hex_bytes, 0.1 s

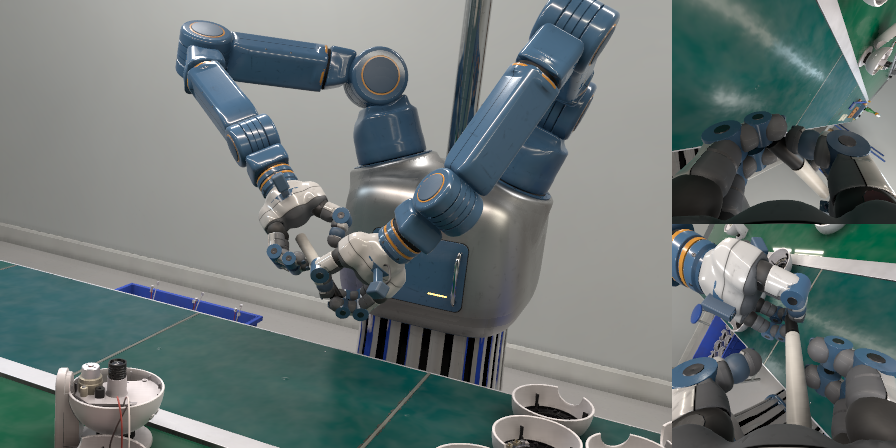R 1 323 1148, 53 63 -56, -82 56 -15, 38, tips 0 -31 107, 15 30 109, -15 30 109. L 28 370 1087, -64 73 23, -77 -61 -21, 2, tips 0 13 106, 15 -7 105, -16 -16 109. Camera 1281, 2 24 97, 100 -9 0

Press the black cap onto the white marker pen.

8047F88138288747BAAA38008008008008008008008008007FE7F57F48288187CFFFF800800800800800800800800800
